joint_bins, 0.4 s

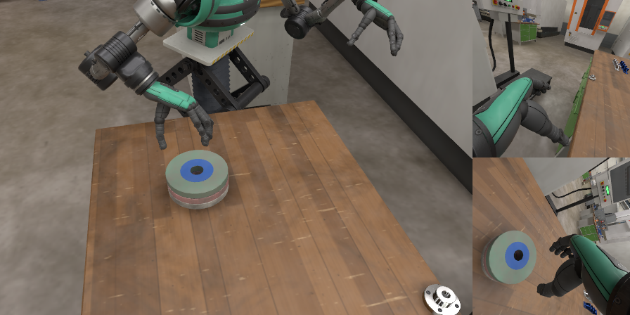R joints -33 34 75 124 88 -87 -68, 275 -524 164, 28 -29 -91, 74 68 1, 73, tips 15 3 124, 21 91 126, 5 91 125, -12 91 122, -28 93 108. L joints 27 21 -15 125 42 -73 52, 501 38 212, 7 -75 -66, -100 -1 -9, 96, tips 15 12 123, 21 -106 124, 4 -106 125, -13 -107 122, -28 -104 102. Torso joints 237. Camera 698 -986 678, -39 63 -67, 85 53 0

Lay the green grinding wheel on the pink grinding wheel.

128 128 128 127 128 128 128 196 128 128 128 128 128 128 128 128 128 128 128 128 128 128 128 128 128 128 128 128 128 128 255 128 128 128 128 128 128 128 128 128 128 128 128 128 128 128 128
